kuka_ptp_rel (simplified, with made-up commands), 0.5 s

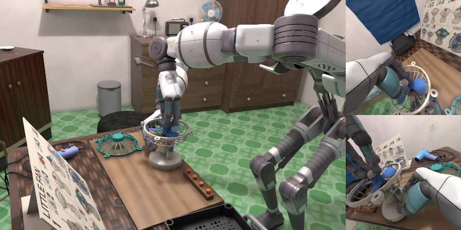R joints 106 52 -90 105 44 -16 101, 802 -44 772, 3 84 -54, 100 -4 0, 27, tips 23 25 153, 23 91 155, 9 54 90. L joints 144 10 -112 81 92 -108 148, 803 4 902, 0 0 -100, -9 -100 0, 28, tips 21 -34 153, 34 -82 154, 9 -82 154. Torso joints 276. Base. Camera 1246 836 1338, -45 -80 -40, -88 47 5

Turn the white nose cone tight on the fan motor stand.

R: PTP_REL {A1 -1.76, A2 -0.40, A3 1.91, A4 0.31, A5 -2.19, A6 -1.38, A7 1.20}
R: GRIP(25.4)
L: PTP_REL {A1 1.03, A2 1.88, A3 -1.07, A4 5.07, A5 -4.84, A6 4.96, A7 -7.91}
L: GRIP(15.9)
L: SET_thumb({thumb_x 1.1, thumb_y -6.4, thumb_z -0.9})
L: SET_index({index_x -1.2, index_y 6.0, index_z -0.9})
L: SET_middle({middle_x 0.0, middle_y 5.2, middle_z -0.9})
SET_torso({t1 0.8})
